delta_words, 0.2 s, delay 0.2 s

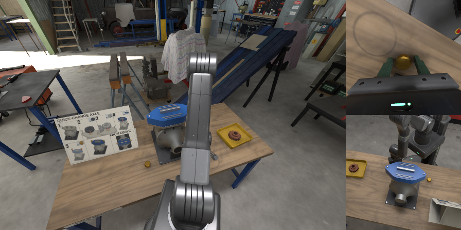R 163 776 433, 0 100 0, -66 0 -75, 56. Camera 793, 0 67 75, 100 0 0

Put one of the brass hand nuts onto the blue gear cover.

R right 0 close 35
